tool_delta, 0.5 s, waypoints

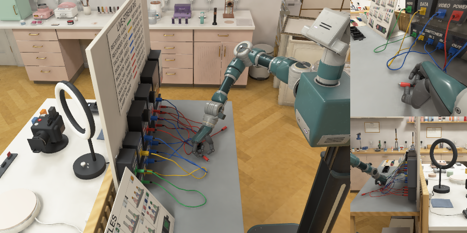R 105 958 1023, 21 85 -48, -92 1 -39, 12, tips 17 28 107, 17 66 108, 7 44 74, -10 40 66, -22 40 59. Base. Camera 972, -2 58 81, 100 3 0

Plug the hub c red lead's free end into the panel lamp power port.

R493499518500500500500t500500500i500500500m500500500r500500500l501499501 B500500500
